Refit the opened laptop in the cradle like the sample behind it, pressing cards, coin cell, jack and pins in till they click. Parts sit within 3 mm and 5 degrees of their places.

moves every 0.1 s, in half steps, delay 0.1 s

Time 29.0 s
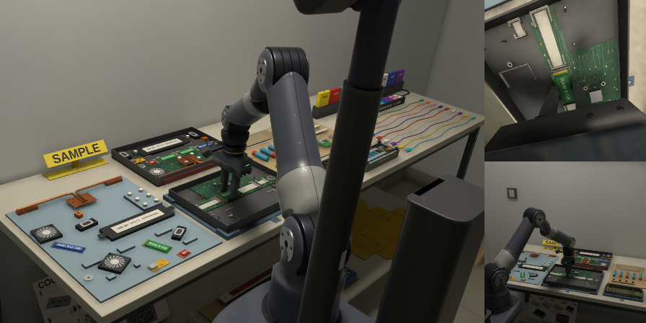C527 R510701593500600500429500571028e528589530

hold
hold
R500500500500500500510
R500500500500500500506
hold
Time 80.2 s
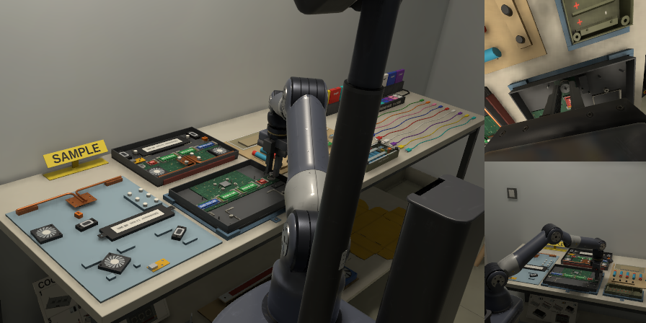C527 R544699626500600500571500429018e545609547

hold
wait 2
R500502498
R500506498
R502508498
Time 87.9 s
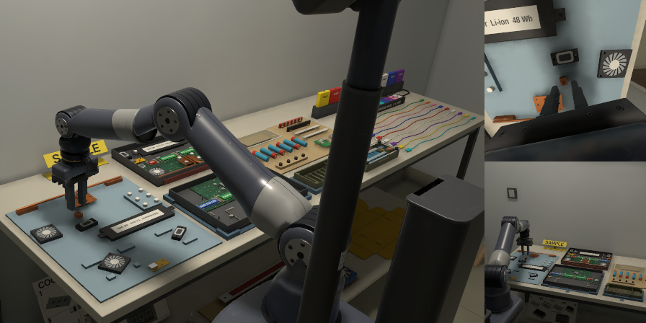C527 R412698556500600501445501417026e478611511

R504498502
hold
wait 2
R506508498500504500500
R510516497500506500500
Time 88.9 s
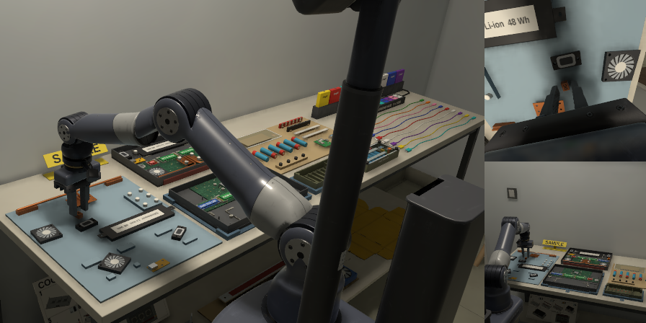C527 R413703556500600501442501418026e478612512

hold
hold
R502498500500500500481
hold
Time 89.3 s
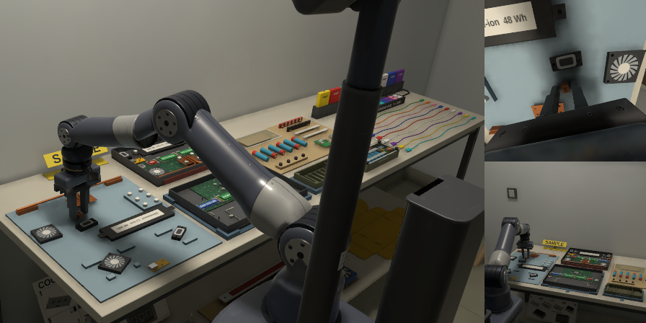C527 R413704556500600501442501418023e478612512

hold
hold
hold
hold
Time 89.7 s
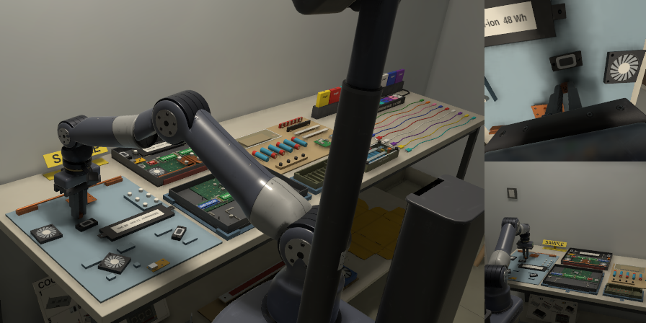C527 R413704556500600501442501418012e478612512

R502486500
R502472500
R504452500
R510440501500498500500
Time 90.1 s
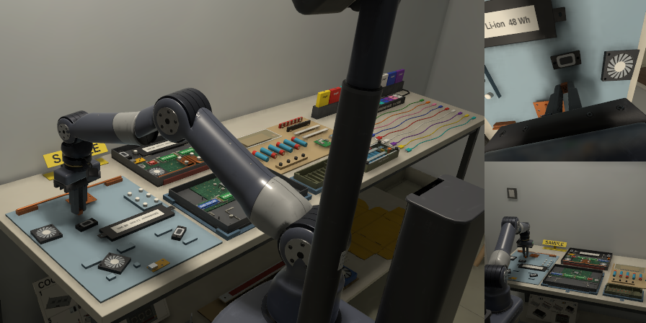C527 R414698556500600501442501418012e479610511

R532434504500488500500
R561444507498474500500
R597462513498458500500
R623484515500444500500
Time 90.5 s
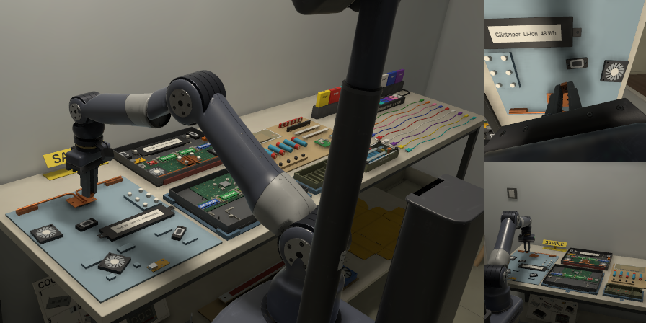C527 R430687558500600500464500407012e488596510

R636494516500436500500
R638496516500432500500
R640498516500430498500
R642498515500430498500
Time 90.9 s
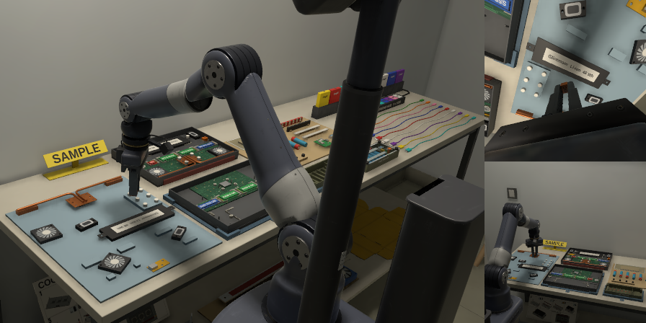C527 R460686561500600500515500401012e505582509

R642498515500430500500
R638498516500430500500
R627498514502436498500
R613502514502446498500
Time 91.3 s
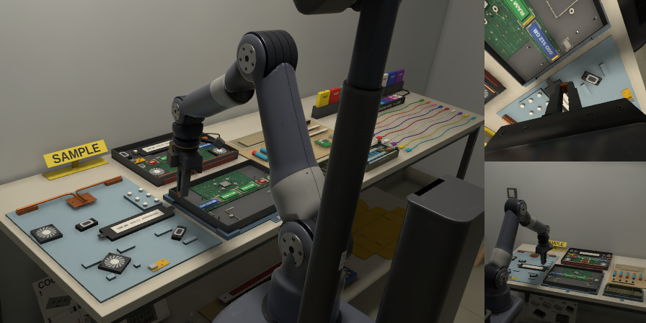C527 R485686564499600500556500417012e520575508

R581512510500462498500
R547524507500478498500
R520532502
R506532502500498500500
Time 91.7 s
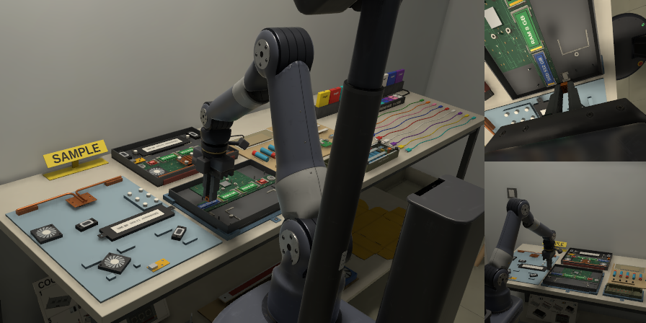C527 R498692565501600500571499429012e524574511

R500526500
R500518500
R500510498
hold
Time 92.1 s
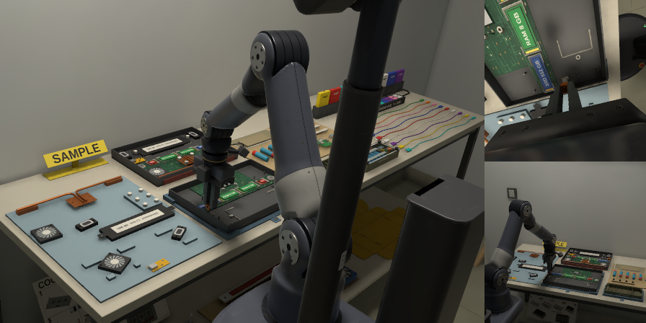C527 R498696566500600500571499429012e523576513

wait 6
R500500500
hold
hold
hold
R502502498
R502504498
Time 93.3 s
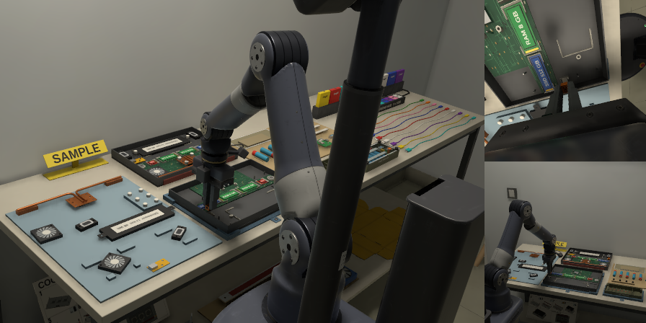C527 R497696566500600500571500429012e523577513

R502508500
R502508500
R502508500
R502508500
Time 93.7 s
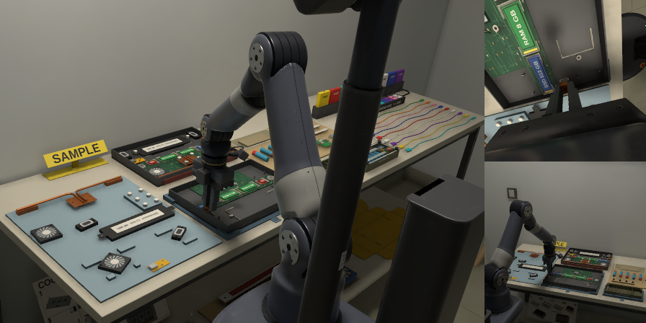C527 R497698566500600500571500429012e523577514

R502508500
R502508498
R502508498
R500508500
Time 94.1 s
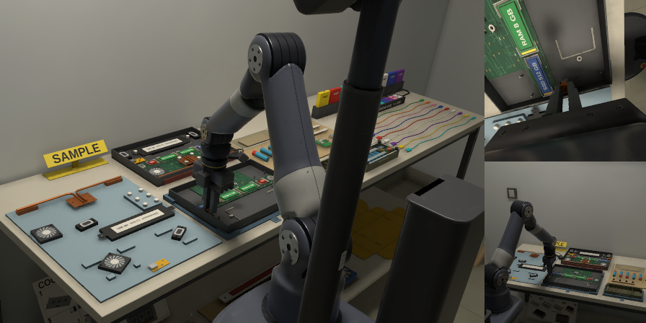C527 R498700566500600500571500429012e522578515

R500506500
hold
hold
hold
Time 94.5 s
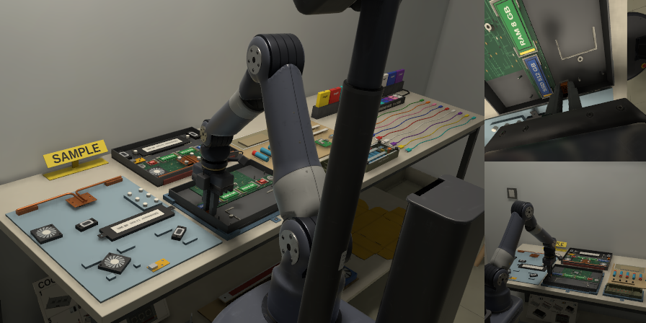C527 R498701566500600500571500429012e522579516

R502504498
R502510498
R502514498
R502518498500500500500
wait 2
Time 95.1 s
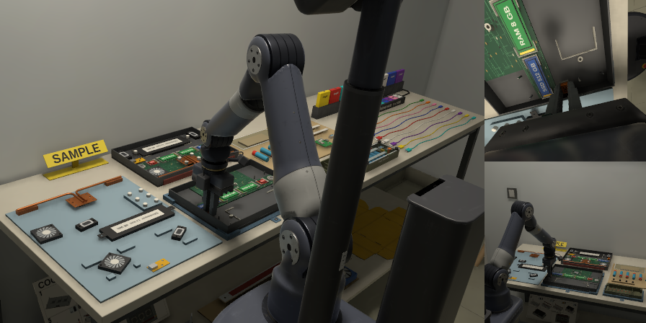C527 R497701566500600500571500429012e522579516

hold
R502510498
R502506498
R502502498
R502498498500500500510
